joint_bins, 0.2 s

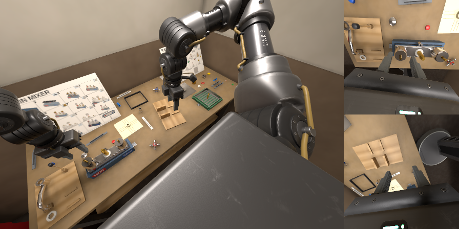R joints 121 47 -116 135 -74 13 101, 399 -300 233, 0 0 -100, -96 27 0, 57. L joints 107 19 -113 110 -69 9 -13, 485 143 169, 0 0 -100, -21 -98 0, 47. Torso joints 754. Base. Camera 107 -49 643, 47 -40 -79, -65 -76 0

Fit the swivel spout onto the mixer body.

128 129 128 128 128 128 128 133 128 146 118 123 130 126 112 108 128 128 128 128
